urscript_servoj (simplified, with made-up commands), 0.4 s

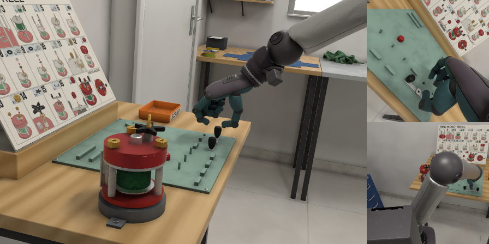R joints 92 29 46 105 17 21 -67, 418 -369 45, 6 -15 -99, 99 -10 8, 15, tips 17 26 106, 17 69 108, 6 43 75, -10 40 66, -22 39 59. Torso joints 520. Base. Camera 588 554 339, -10 -95 -29, -99 8 8
servoj([1.6025, 0.5009, 0.7943, 1.8339, 0.2965, 0.3611, -1.1713])
rq_move(215)
set_thumb([0.017, 0.026, 0.106])
set_index([0.017, 0.069, 0.108])
set_middle([0.006, 0.043, 0.075])
set_ring([-0.010, 0.040, 0.066])
set_little([-0.022, 0.039, 0.059])
set_torso([0.520])
set_base([0.000, 0.000, 0.0000])

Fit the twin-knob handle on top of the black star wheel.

servoj([1.6184, 0.5383, 0.7933, 1.8027, 0.2713, 0.3918, -1.2207])
rq_move(214)
set_thumb([0.017, 0.025, 0.106])
set_middle([0.006, 0.044, 0.074])
set_ring([-0.010, 0.041, 0.066])
set_little([-0.021, 0.039, 0.060])
set_base([0.000, 0.000, 0.0006])
